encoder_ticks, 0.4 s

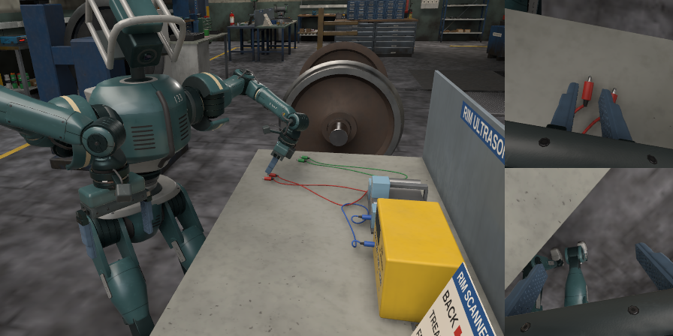R joints -30 129 30 117 -62 71 -137, 388 -284 203, 0 0 -100, 0 -100 0, 110. L joints 86 121 -109 124 -85 95 33, 105 449 50, -41 -24 -88, -49 87 0, 27. Torso joints 358. Base. Camera 1073 -591 633, -66 65 -38, 71 71 -2
1711,3512,2392,3384,1342,2856,484,110,3031,3420,807,3464,1076,3123,2421,27,358,0,0,2048

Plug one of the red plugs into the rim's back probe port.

1711,3512,2392,3385,1342,2856,484,110,3015,3397,748,3442,1050,3054,2428,27,358,0,0,2048
